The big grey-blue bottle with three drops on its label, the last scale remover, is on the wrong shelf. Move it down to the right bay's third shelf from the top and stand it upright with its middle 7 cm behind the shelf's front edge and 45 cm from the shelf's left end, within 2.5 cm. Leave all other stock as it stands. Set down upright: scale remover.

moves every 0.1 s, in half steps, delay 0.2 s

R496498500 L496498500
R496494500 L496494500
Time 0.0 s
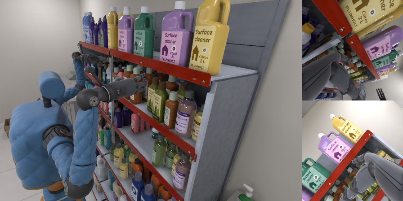C522 R481541415503496600600493497096t517487622i529606624m506607625r482607621e446621351 L406543542552491415416478451096t517513622i529394624m506393625r482393621e349617588

R496486500e499488498 L496486500e497490499
R495476498e500478500 L495478498e494480501
R493466499e500470500 L493468499e491470500
R494458501e497460499 L496460500e493462499
R496450500e493450494 L496450502e495454498
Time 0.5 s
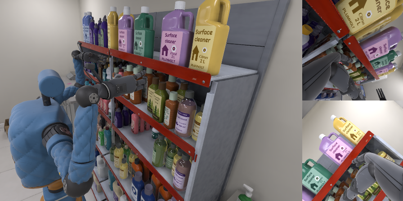C522 R480537415502496600600493497096t517487622i529606624m506607625r482607621e445618350 L406539541551492415416477451096t517513622i529394624m506393625r482393621e348614588

R496442500e484442490 L496444502e496448495
R498444501e483440488 L496444500e497448497
R496450500e490452493 L496450500e497454497
R496456500e497458497 L496456502e497460499
R498456501e497460499 L496458502e497462499
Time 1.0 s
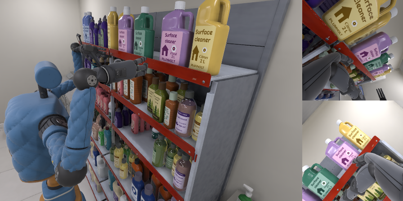C522 R480523415502496600600493497096t517487622i529606624m506607625r482607621e442604348 L406525541551492415416477451096t517513622i529394624m506393625r482393621e347600587

R498456501e497458499 L496458502e497460499
R496456500e497458497 L496456500e497460499
R494458501e499462498 L496458500e497462499
R496458500e499460498 L496458500e497462499
R496456500e497458499 L497458499e497460499
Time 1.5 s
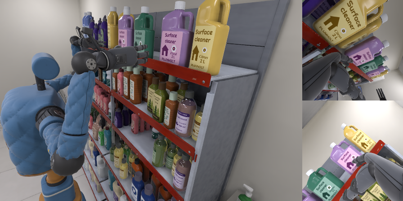C522 R480512415502496600600493497096t517487622i529606624m506607625r482607621e441592348 L406514541551492415416477451096t517513622i529394624m506393625r482393621e346588587

R496456500e497458499 L496458500e497460499
R496458500e500460500 L496458500e499462498
R496458502e497458499 L496456500e500460500
R496460502e500462500 L496460500e500462500
R496458500e499460498 L496460500e498462501
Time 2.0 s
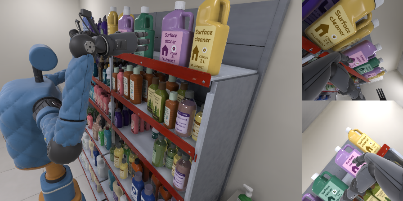C522 R481500415502496600600493497096t517487622i529606624m506607625r482607621e441580347 L406502541552492415416477451096t517513622i529394624m506393625r482393621e345577587

R496458500e499460498 L496458502e498462501
R496458500e500460500 L496458500e498462501
R496462500e507468506 L496464500e498466501
R496470500e518480511 L496472500e496474502
R496482500e513490509 L496482500e496484502
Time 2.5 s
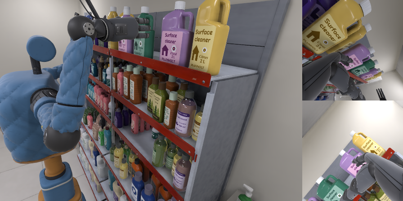C522 R481489415503496600600493497096t517487622i529606624m506607625r482607621e441569347 L406491541552492415416477451096t517513622i529394624m506393625r482393621e345566587

hold
hold
hold
hold
hold
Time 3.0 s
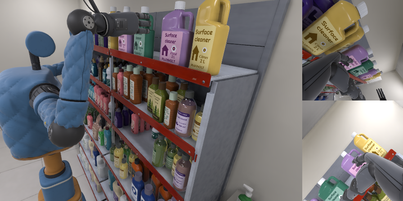C522 R481487415502496600600493497096t517487622i529606624m506607625r482607621e443566349 L406489541552492415416477451096t517513622i529394624m506393625r482393621e344562587

hold
Rr500498500
Rr502475501
Rr505446485
Rr504441459
Rr502462447
Rr500486466
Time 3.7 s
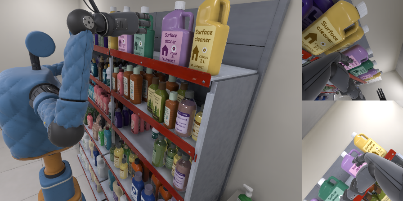C522 R481487415502496600600493497096t517487622i529606624m506607625r485578620e443566349 L406489541552492415416477451096t517513622i529394624m506393625r482393621e344562587

hold
Rr500500495
R495498503500498500500t500503501i500497501m500497500
R491502504503486503500t500508502i499492501m500491500
R488510508510472507500t500505501i499494501m500499500
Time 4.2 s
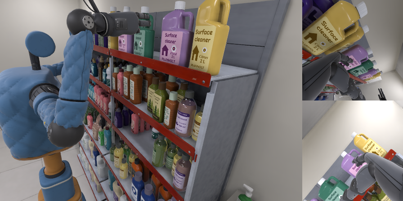C522 R481487415502496600600493497096t517487622i529606624m506607625r487539570e443566349 L406489541552492415416477451096t517513622i529394624m506393625r482393621e344562587

R486518513513460509500t500513503i500495501m500493500r500500498
R485522516515450513500t500503500i500498500m500497500r500500499
R483524515516446515500t500504500i500496500m500495500
R478526515517446512500t500501500i500499500m500498500
R475528514517444512500t500517501i499492501m500490500r500500498
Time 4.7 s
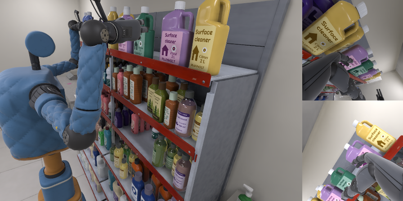C522 R477490418474486595596500527083t517499625i528598625m506599625r487540566e451574356 L406489541552492415416477451096t517513622i529394624m506393625r482393621e344562587

R475528514517444514500t500500499i500499500m500498500r500500501
R475530514517446514500t500505500i500497500m500497500r500501500
R474530514517446512500t500491499i500503499m500503500r500500501
R473530513517444512500
R475532512517444514500r500500501
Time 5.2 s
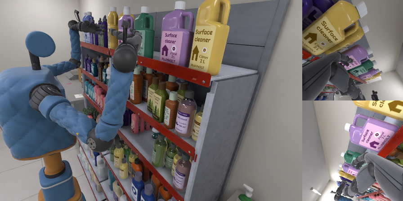C522 R471498420433465566569503572073t517504624i528593625m506593625r487540566e461589373 L406489541552492415416477451096t517513622i529394624m506393625r482393621e344562587

R475534512519446513500
R473532513519446513500
R475532512517446514500
R475532512517446514500
R476532511519446513500
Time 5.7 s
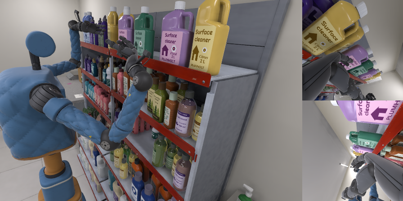C522 R464507422417447516523494597080t517499624i528594625m506595625r487540567e463605394 L406489541552492415416477451096t517513622i529394624m506393625r482393621e344562587

R478532510519446513500
R479532512517446512500 L496498500
R481534511517446512500
R484532509519446513500
R488532512519446513500e455534560
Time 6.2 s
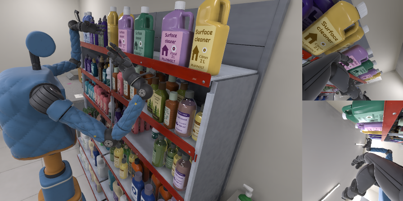C522 R459517423430437465473477594080t517498624i528594625m506595625r487541567e456619417 L406489542552492415416477451096t517513622i529394624m506393625r482393621e344562587

R491530515520446510500e461530531
R496530515520446510500e469526514
R502532514520446510500e476520509
R508530516520446510500e482514508
R514528520519448509500e489506509
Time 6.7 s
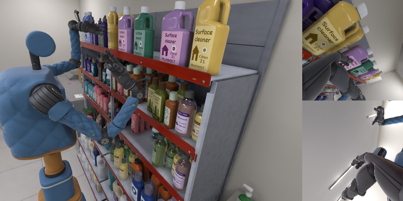C522 R458526426469442425435456562080t517498624i528594625m506595625r487541567e445629430 L406489542552491415416477451096t517513622i529394624m506393625r482393621e344562587

R519528522519448509500e495500509
R523528522521446508500e502496508
R526526523522446510500e508492507
R527524525522446510500e514486507
R529522524523446507500e516482506
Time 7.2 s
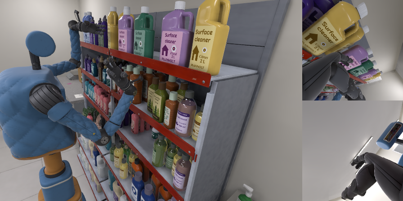C522 R465536432518457411420441512080t517498624i528594625m506595625r487541567e442631432 L406489542552491415416477451096t517513622i529394624m506393625r482393621e344562587

R531522525524446509500e519480507
R532522527524448509500e509486516
R532520527524448509500e491496533
R530516528525446511500e477502541
R528514527525446511500e475504540
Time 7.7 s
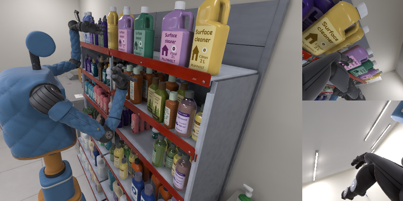C522 R476544440564479426433438459080t517498624i528594625m506595625r487541567e445627434 L406489542552491415416477451096t517513622i529394624m506393625r482393621e344562587

R525514526525448511500e475504536
R524514524527450512500e476502533
R524512524527450512500
R523512522527448512500
R521512521527448512500e496498511
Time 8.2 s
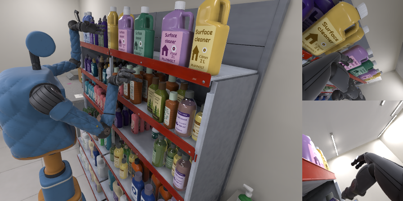C522 R485549450594501465471448420080t517498624i528594625m506595625r487541567e439628444 L406489542552491415416477451096t517513622i529394624m506393625r482393621e344562587

R519510522527450512500e509494500
R521510521526450514500e499496507
R522510523526448514500e504496500
R521510526526450514500e512496492
R525512526526452514500e504498498
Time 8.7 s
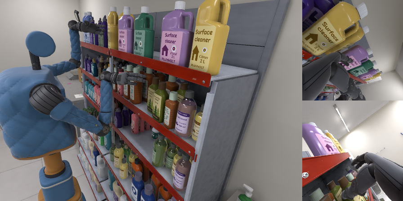C522 R492554460597516517521471406080t517498624i528594625m506595625r487541567e436627448 L406489542552491415416477451096t517513622i529394624m506393625r482393621e344562587

R529512529524456513500e495502504
R527510530518468510500e506500493
R524508524514480507500e516498482
R516504510506490504500e513500485
R504500500
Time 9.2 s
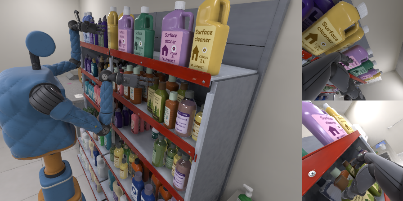C522 R498557470579518559560497420080t517498624i528594625m506595625r487541567e438626447 L406489542552491415416477451096t517513622i529394624m506393625r482393621e344562587

hold
R497498497
hold
hold
R498496496
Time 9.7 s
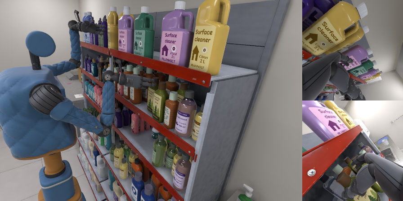C522 R501558472576517562563500423080t517498624i528594625m506595625r487541567e439626445 L406489542552491415416477451096t517513622i529394624m506393625r482393621e344562587

R497496495
hold
hold
R499498498t500498500
R512502508t500503500i500495500m500495500
R526504519
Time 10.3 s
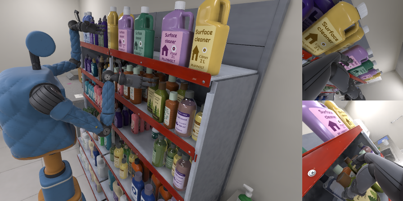C522 R500558472576518562563500423080t517498624i528594625m506595625r487541567e440626445 L406489542552491415416477451096t517513622i529394624m506393625r482393621e344562587

R531506523502498499500i500495500m500495500e512496488
R530506522t500502500i500495500m500495500e522494477
R523504516t500503500i500495500m500495500e517494484
R516500510i500495500m500495500
R506498504i500495500m500495500
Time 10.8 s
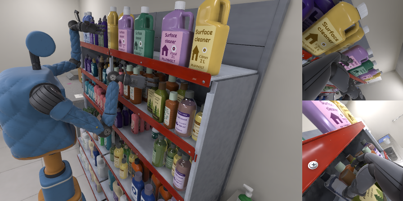C522 R507560477576517563564500423071t517502624i527588625m506589625r487541567e442626443 L406489542552491415416477451096t517513622i529394624m506393625r482393621e344562587

Rt500502500i500495500m500495500
Rt500502500i500495500m500495500
Rt500502500i500495500m500495500
Rt500503500i500495500m500495500
Ri500495500m500495500
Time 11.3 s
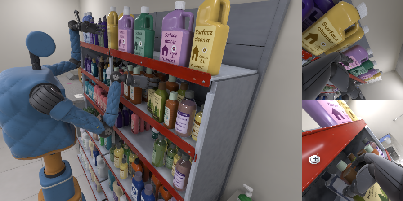C522 R509560479576517563564500423059t517505624i527580625m506581625r487541567e443625442 L406489542552491415416477451096t517513622i529394624m506393625r482393621e344562587

Rt500503500i500495500m500495500
Rt500503500i500499500m500500499
Rt499503500i500501500m500501500
R497498499t499504500i500501500
Rt500504500
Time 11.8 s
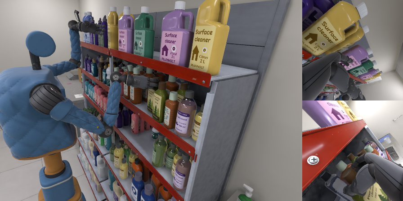C522 R510560479576517563564500423050t517509624i526575625m506576625r487541567e443625442 L406489542552491415416477451096t517513622i529394624m506393625r482393621e344562587

Rt500505500
Rt500505500
Rt500505500
Rt500506500
Rt500506500
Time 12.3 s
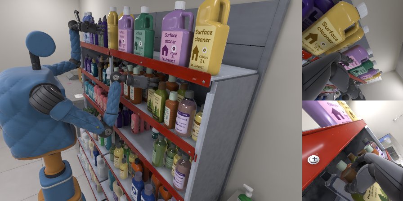C522 R509560479576517563564500423045t517516624i526576625m506577625r487541567e443625442 L406489542552491415416477451096t517513622i529394624m506393625r482393621e344562587

Rt500506500
Rt500506500
R498492496501500502500t501507498i500496499m500495499r500500499
R498488496502500504500t502520494i499488498m500489497r500500497
R498480496t504532488i499482496m500483494
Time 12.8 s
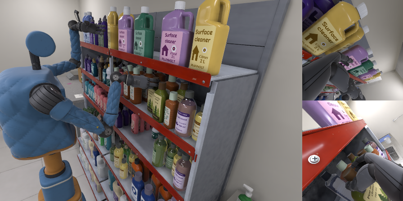C522 R509560479576517563564500423039t517522624i526576625m506577625r487541567e443625442 L406489542552491415416477451096t517513622i529394624m506393625r482393621e344562587

R497472497t505535487i499482496m500482494r500500497
R496466495t506535487i499482496m500481494r500500497
R493466494t507535487r500500497
R494470496r500500497
R497480497t508535487r500500497
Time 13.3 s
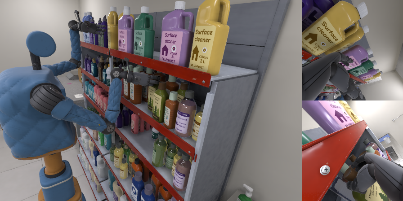C522 R510555479575518563564502423035t514524623i526574624m506576625r487541562e445621445 L406489542552491415416477451096t517513622i529394624m506393625r482393621e344562587

hold
Rr500501497
hold
hold
Rr500501499
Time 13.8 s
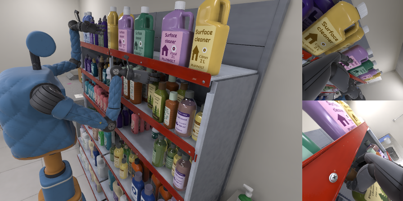C522 R510553479575518563564502423035t515524623i526574625m506575625r487541558e446618447 L406489542552491415416477451096t517513622i529394624m506393625r482393621e344562587

hold
R495492498
hold
hold
hold
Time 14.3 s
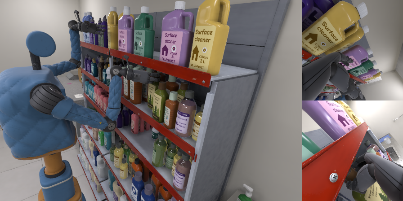C522 R509552479575518563564502423035t515524623i526574625m506576625r486542557e446618447 L406489542552491415416477451096t517513622i529394624m506393625r482393621e344562587

Rt508535487
R485494496
R462494493502504499500
R439494491502508499500
R422492489500508500500
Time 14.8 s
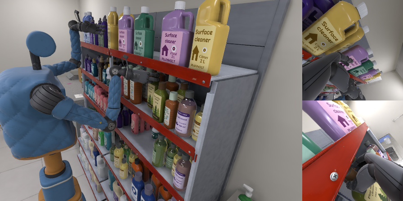C522 R508552479576518563564502423035t516524623i526574625m506575625r486542557e446618447 L406489542552491415416477451096t517513622i529394624m506393625r482393621e344562587

R418492485498508501500
R420496480500508500500
R426504479500506500500
R434516482500506500500e487514501
R444528488500508500500e483522492
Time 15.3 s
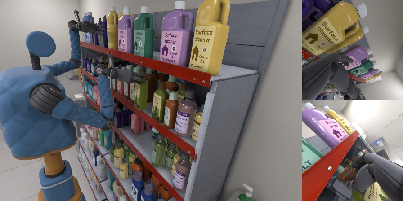C522 R487552475580517557558502418035t516523623i526574625m506575625r486542557e442620451 L406489542551491415416477451096t517513622i529394624m506393625r482393621e344562587

R457542498500508500500e475534485
R469552505500506500500e460546481
R480560509498506501500e451554474
R484562509500504500500e446554468
R486566509t508535487i498481496e446554459
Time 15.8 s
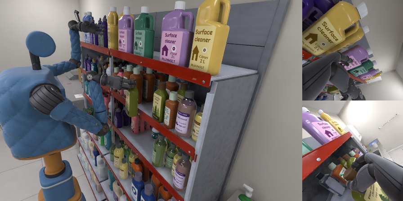C522 R475564474584517552552502415035t516523623i526574625m506575625r486542557e435628449 L406489542552491415416477451096t517513622i529394624m506393625r482393621e344562587

R490568507500498500500e454550448
R492568506500494500500e463542440
R494568505501492502500e468538435
R495568503501488502500e469532428
R495570503500486500500e472528420
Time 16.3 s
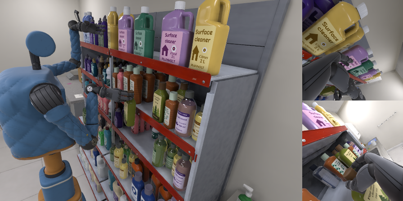C522 R473584477583517553554502416035t517523624i526574625m506575625r486542557e421642435 L406489542552491415416477451096t517513622i529394624m506393625r482393621e344562587

R493570503500484500500
R492574506500482500500
R490580511500482500500
R489586518500480500500
R490586527500478500500
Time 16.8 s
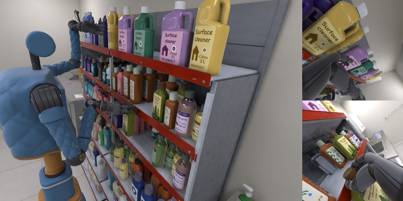C522 R471606480574518565566502425035t517523624i526574625m506575625r486542557e413649413 L406489542552491415416477451096t517513622i529394624m506393625r482393621e344562587

R494582536500478500500
R504570547500480500500e513494481
R513552556500480500500e527494505
R525532563500482500500e531496525
R529520568501484502500e533494538
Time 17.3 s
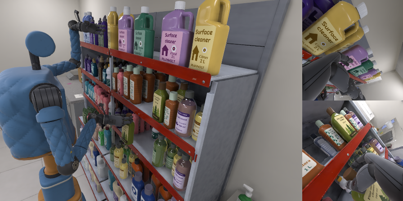C522 R470630491560518578579501439035t517523624i526574625m506574625r486542557e410649398 L406489542552491415416477451096t517513622i529394624m506393625r482393621e344562587

R530506565500486500500e535492543
R529496559500486500500
R525488550502488499500
R519488537502492499500
R511500519500496500500
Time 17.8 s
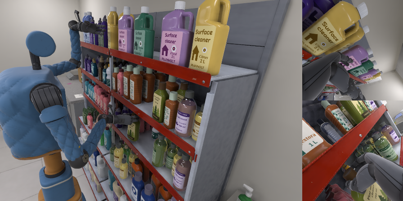C522 R478635510547518586587502451035t517523624i526574625m506574625r486542557e419647407 L406489542552491415416477451096t517513622i529394624m506393625r482393621e344562587

R502510504498498501500
R497518499
R498520496
R498518496
R497512497
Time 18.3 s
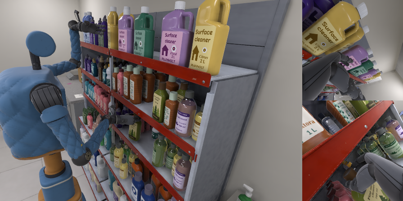C522 R481639514545518587589502454035t517523624i526574625m506574625r486542557e421646411 L406489542552491415416477451096t517513622i529394624m506393625r482393621e344562587

hold
R498504496t505536487i498481495m500483494
hold
hold
R498500496500500500500t503522494i499489498m500490497
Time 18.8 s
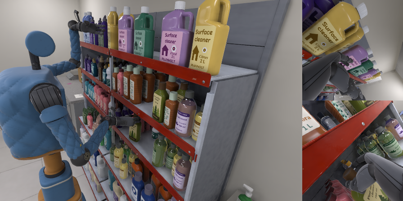C522 R480641514545518588589501454035t518523624i526574625m506574625r486542557e420647410 L405489542552491415416477451096t517513622i529394624m506393625r482393621e344562587

R497498497t501504500i500498500m500498500
R497496497t500499500i500501500m500501500
Rt500499500i500502500m500502500
Rt501500500i500503500m500502500
Rt501499500i500503500m500503500
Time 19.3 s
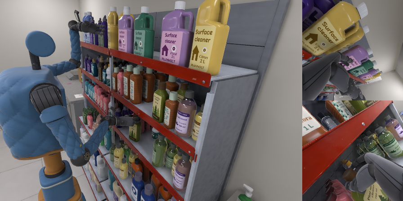C522 R480641514545518588589501454039t517520624i526575625m506575625r486542557e420647410 L406489542552491415416477451096t517513622i529394624m506393625r482393621e344562587

R497496495t501492499i501507500m500507500r500499503
R497496493t501486499i501511500m500512500r500498506
R496496486t500482499i501514500m500515500r500498506
R490494478t499484500i502516500m500517500r500499506
R484492470t499485500i501515500m500517500r500500504
R479490464t500486499i501511499m500513500r500500503
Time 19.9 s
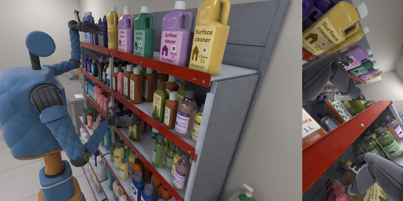C522 R479641513545518588589501454066t518506623i527587625m506588625r487540562e420647409 L406489542552491415416477451096t517513622i529394624m506393625r482393621e344562587

R471486452499504498500i501508498
R463482440498508496500r500500501
R454472433495514494500e473502460
R449460433491520491500
R458450442491520489500
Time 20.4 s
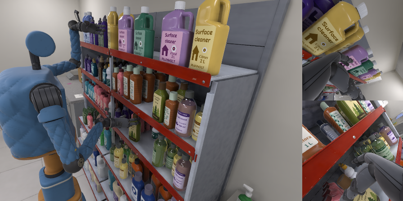C522 R473638501548518586588500452096t517487622i529606624m506606625r487540566e415647399 L406489542551491415416477451096t517513622i529394624m506393625r482393621e344562587

R471442456492518488500
R488432470491516486500
R503420479490514487500
R515408484490512487500
R523402487489510485500
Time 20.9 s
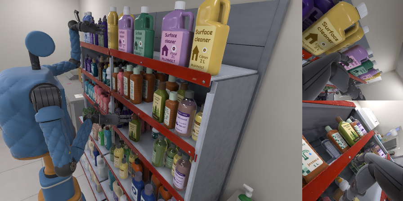C522 R464624487563519575577486438096t517487622i529606623m506607625r487540566e409648396 L406489542552491415416477451096t517513622i529394624m506393625r482393621e344562587

R529402491488508488500e553490553
R536404492488506488500
R541406494488502488500
R547408492489500490500
R550410490488500488500
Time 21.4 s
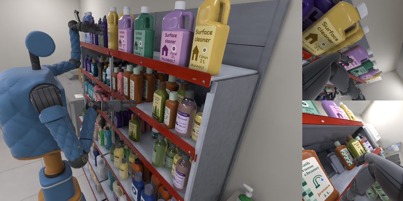C522 R472598484572519567569470434096t517487622i529606623m506607625r487540566e420647409 L406489542552491415416477451096t517513622i529394624m506393625r482393621e344562587

R552414489488498488500
R556420496490494487500
R559426504493492485500
R560434516496492486500
R561442531497492488500
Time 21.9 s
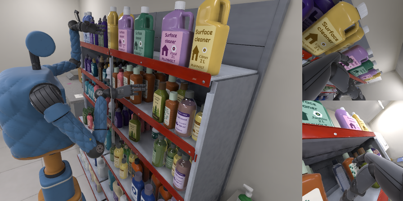C522 R487574483573519566566455440096t517487622i529606623m506607625r487540566e439636416 L406489542552491415416477451096t517513622i529394624m506393625r482393621e344562587

R557452542498492490500
R552464546499492494500
R549474544501494497500
R544482539502494499500
R540488534503494501500
